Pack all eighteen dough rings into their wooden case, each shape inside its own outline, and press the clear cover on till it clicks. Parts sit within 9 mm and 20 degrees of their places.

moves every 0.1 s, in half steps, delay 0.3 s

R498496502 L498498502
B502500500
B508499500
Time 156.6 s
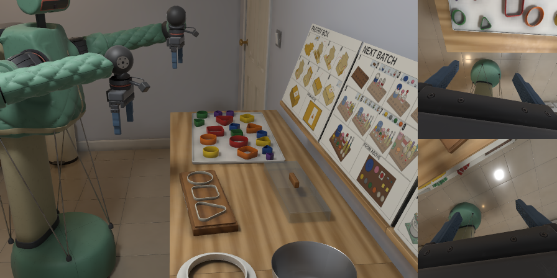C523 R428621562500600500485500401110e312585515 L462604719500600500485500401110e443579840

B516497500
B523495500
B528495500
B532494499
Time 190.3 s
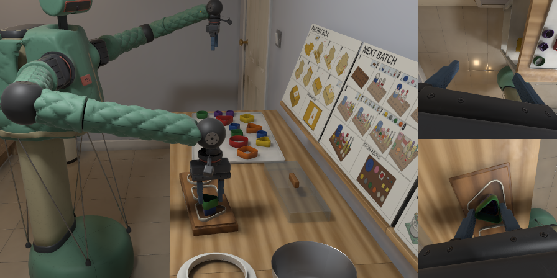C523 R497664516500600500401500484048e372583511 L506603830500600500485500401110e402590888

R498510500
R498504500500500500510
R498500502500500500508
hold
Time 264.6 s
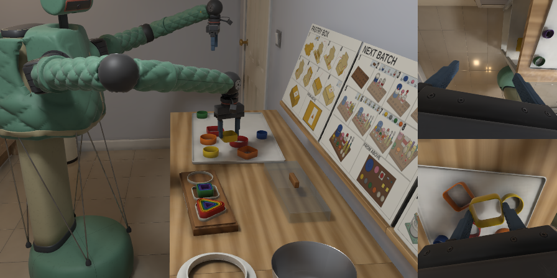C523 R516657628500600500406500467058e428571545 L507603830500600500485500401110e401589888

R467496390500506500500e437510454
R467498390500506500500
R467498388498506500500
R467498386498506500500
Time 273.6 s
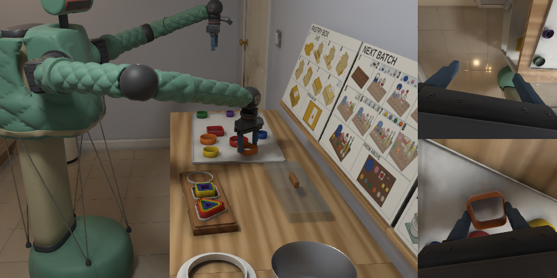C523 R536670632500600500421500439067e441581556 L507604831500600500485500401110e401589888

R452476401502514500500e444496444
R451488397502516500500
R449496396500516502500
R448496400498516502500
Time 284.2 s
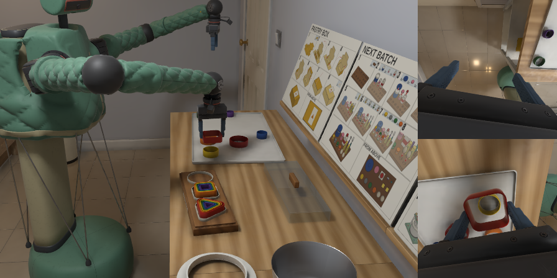C523 R500656627500600500401500484075e419571537 L506603830500600500485500401110e401589888

R490498385e444516464
R490498383e440516464
R487498387e446514470
R489498387
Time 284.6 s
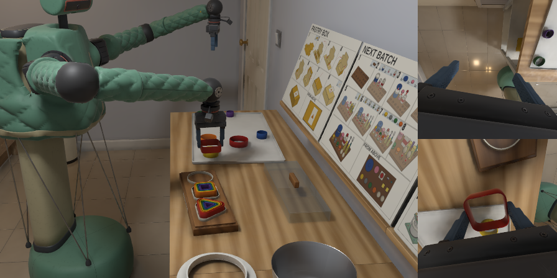C523 R498657600500600500401500484075e400574523 L507603830500600500485500401110e401590888

R489498387
R490498385500498500500
R488498383e455514481
R490500385e463510486
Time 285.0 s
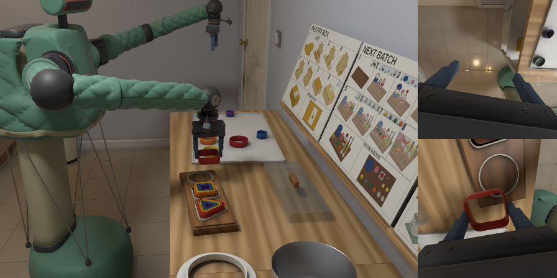C523 R496657579500600500401500484075e389576518 L506603830500600500485500401110e401590888

R489502387e467510488
R490512403e480510493
R492518435e496510498
R496516470
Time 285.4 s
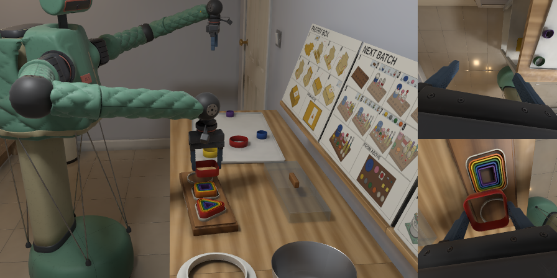C523 R494657555500600500401500483075e378580513 L506603830500600500485500401110e401590888

R499508488
R498500498
hold
hold
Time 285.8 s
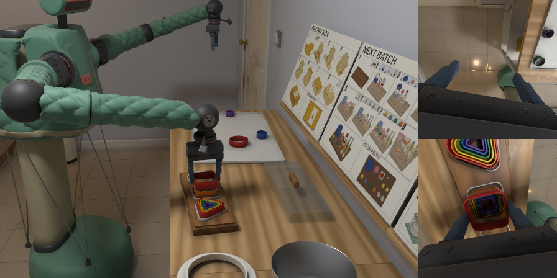C523 R493661543500600500401500483075e373582511 L507603830500600500485500401110e401590888

R498500500
R498504498
R498510498500498500500
R498516500
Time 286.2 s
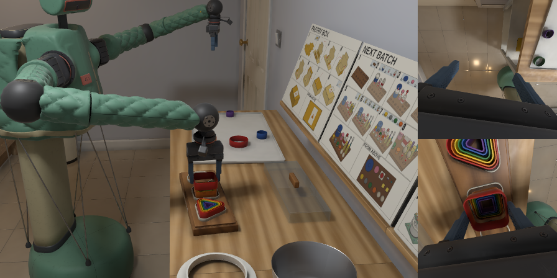C523 R493661543500600500401500483075e372582511 L506603830500600500485500401110e401590888

R498520500500500500500
R500520498
R500520498
R498520498
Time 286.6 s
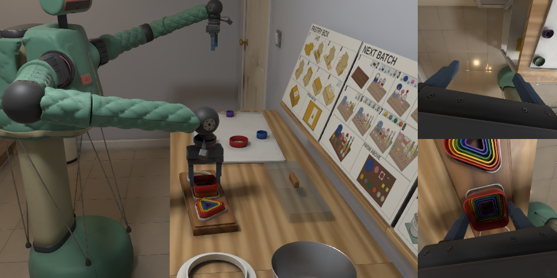C523 R493664543500600500402500483075e373583511 L507603830500600500485500401110e401590888

R496512498
R498504500500500500510
R498500500500500500508
hold
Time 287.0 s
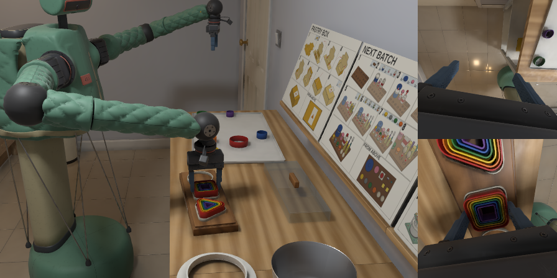C523 R493669543500600500401500483075e374584511 L507603830500600500485500401110e401590888

hold
R498494500
R498476500
R499460508
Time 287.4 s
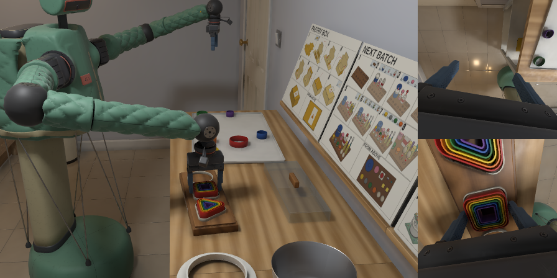C523 R493669543500600500401500483083e374584511 L506603830500600500485500401110e401590888

R503454542
R511462581500500500469e541478515
R515474607e561478522
R515486609e565484524
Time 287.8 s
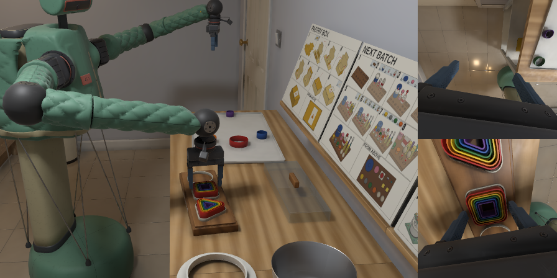C523 R494664544500600500401500483083e373584511 L506603830500600500485500401110e401590888

R514496615e572488529
R515498611e572486531
R515498611e576486535
R513496611e578486539
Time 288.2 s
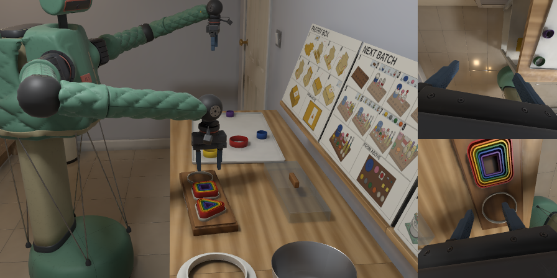C523 R497660566500600499401500483052e382580515 L507604831500600500485500401110e401589888

R515498611e581490543
R515498611e577492543
R515498613e581490549
R515498613
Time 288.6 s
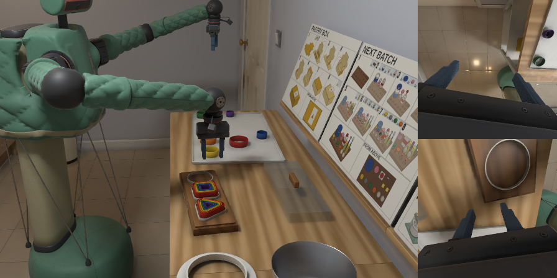C523 R501660593500600499401499483052e399575523 L507604831500600500485500401110e401590888

R515496609
R515498609e582498562
R515498613e584496568
R515496613e581496572
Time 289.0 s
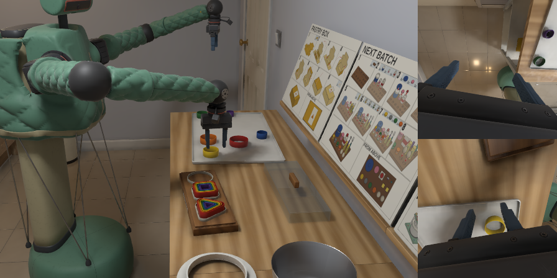C523 R505660617499600499401499483052e415573533 L507604831500600500485500401110e401590888

R515496613e579496575
R515498611e577498579
R513498611e573504579
R513498613e573506585
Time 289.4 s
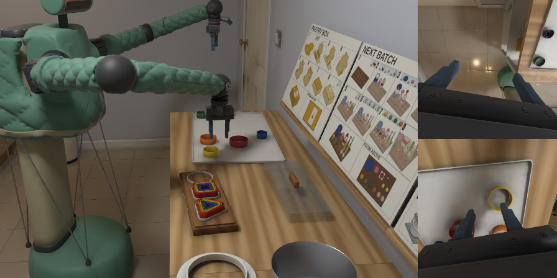C523 R508660638499600499401499483052e426572543 L507604831500600500485500401110e401589888

R515496613e570506589
R515496609e566504593
R515498611
R515498611
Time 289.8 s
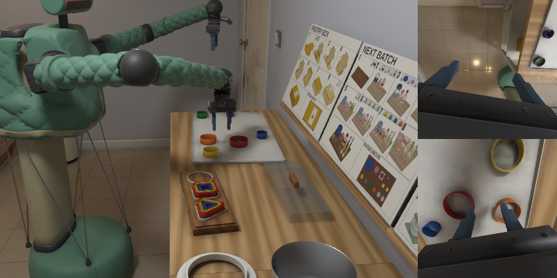C523 R511660662499600499401499483052e441571559 L507604831500600500485500401110e401589888

R515496613
R515496611e553510606
R515498613
R515496611
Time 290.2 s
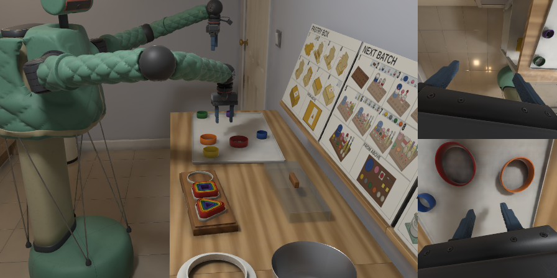C523 R515660688499600499401499483052e455571581 L507604831500600500485500401110e401589888

R513496611
R515496609
R515498613e532520618
R515498611e526516620
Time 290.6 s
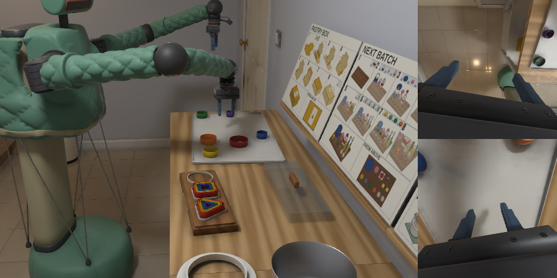C523 R519660709499600499401499483052e462572597 L507604831500600500485500401110e401589888

R515498613
R515502611
R513516605
R512528597
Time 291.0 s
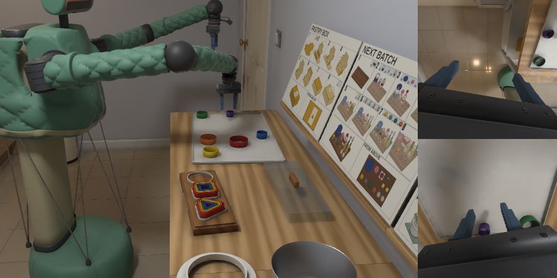C523 R523660736499600499401499483052e469574625 L507604831500600500485500401110e402589888

R506540565
R502538528
R500524506
hold
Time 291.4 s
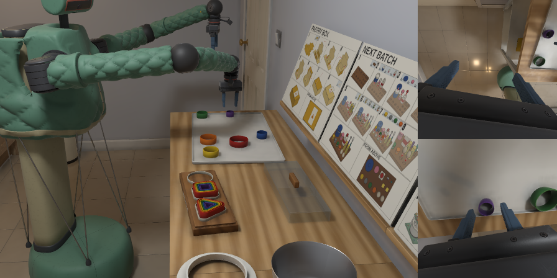C523 R525665755499600499402499483052e471579641 L507604831500600500485500401110e402589888

R498496496
hold
hold
hold
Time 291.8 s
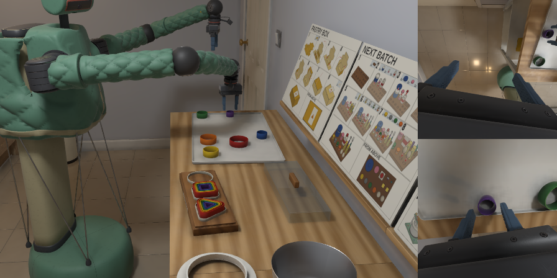C523 R525669757499600500401499483052e471583646 L506603830500600500485500401110e402589888

hold
R498496496
hold
hold
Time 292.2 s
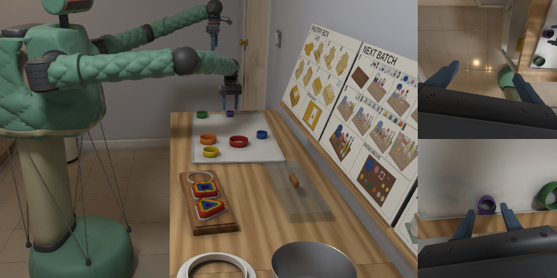C523 R526669757500600500401500483052e471583646 L507604831500600500485500401110e402589888

hold
R498504498
R498514496
R498522496
R498522496
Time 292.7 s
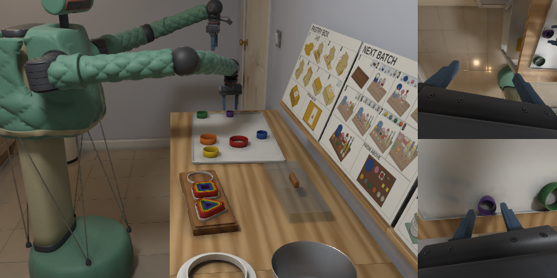C523 R526669756500600500401500483052e471583645 L507603831500600500485500401110e402589888

R498516498
R496508500
R496502500
hold
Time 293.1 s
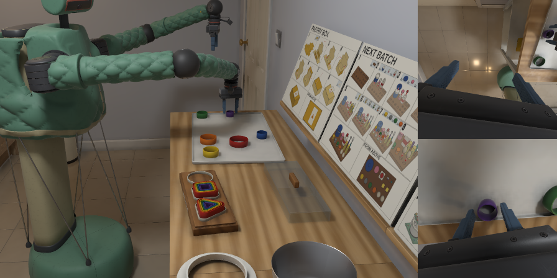C523 R526675756499600500401499483052e471586646 L507604831500600500485500401110e402589888

hold
R498496498500500498478
hold
hold
hold
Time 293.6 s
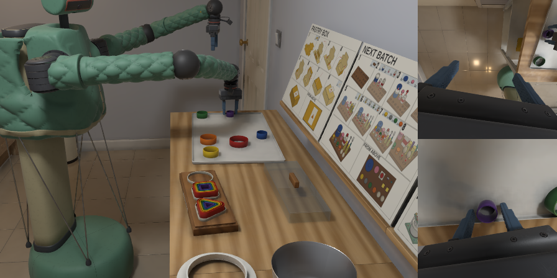C523 R526675756500600500401500483052e471586646 L506603831500600500485500401110e402589888

hold
hold
R498486498
R498466498
R497440488
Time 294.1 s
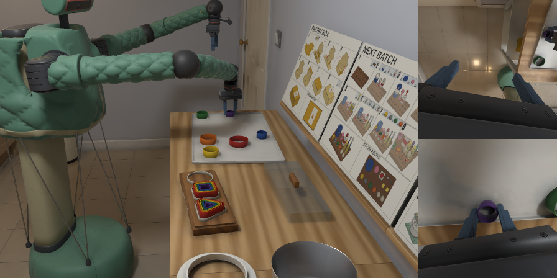C523 R526675756500600500401500483039e471586646 L507604831500600500485500401110e402589888

R492416469
R486418441
R480440412e493466427
R477468390e492478413
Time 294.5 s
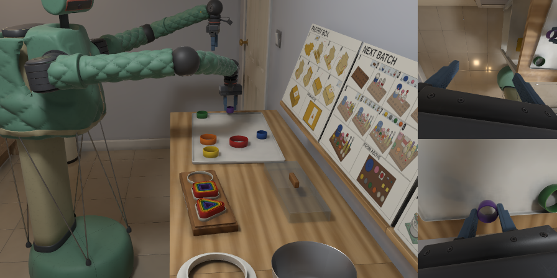C523 R526667755501600500401501483039e471583644 L507604831500600500485500401110e402589888

R476486384e488488407
R476494382
R476498382
R475498386
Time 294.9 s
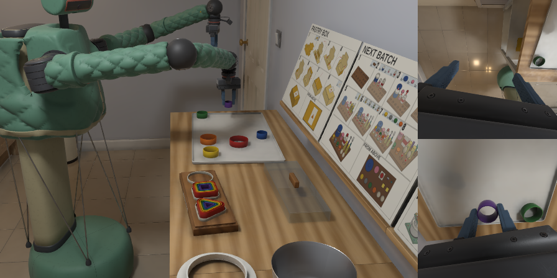C523 R521656733501600500402501483039e468572621 L506603830500600500485500401110e402589888

R476498384
R476498384e470500412
R476498382e466500412
R476498382e462504411
